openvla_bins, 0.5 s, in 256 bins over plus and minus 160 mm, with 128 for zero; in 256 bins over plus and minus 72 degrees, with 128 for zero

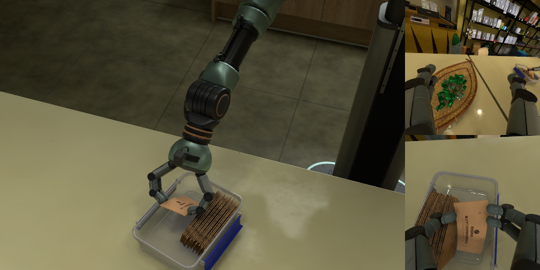R -57 151 1068, -29 95 14, -92 -32 23, 48, tips 0 -35 133, 12 30 131, -12 30 131. L 665 118 870, -70 67 -25, -71 -63 30, 126, tips 0 75 145, 12 -74 147, -12 -74 147. Camera 947, 1 -70 -71

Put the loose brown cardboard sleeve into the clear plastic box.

128 129 128 128 128 128 99 128 124 130 128 131 129 128 131 129 128 128 128 128 128 128 255 128 128 128 128 128 128 128 128 128
